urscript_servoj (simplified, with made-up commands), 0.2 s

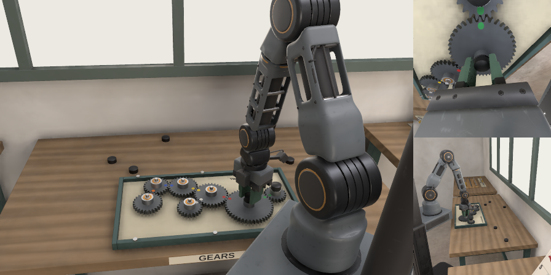R joints 31 26 141 2 13 70, 301 -144 62, 1 1 -100, -98 22 0, 29. Torso joints 579. Base. Camera -56 577 710, 50 -70 -51, -81 -59 2
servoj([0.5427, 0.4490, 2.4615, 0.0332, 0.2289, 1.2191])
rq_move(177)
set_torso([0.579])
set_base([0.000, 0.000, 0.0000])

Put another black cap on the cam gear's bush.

servoj([0.5431, 0.4519, 2.4592, 0.0354, 0.2313, 1.2169])
rq_move(255)
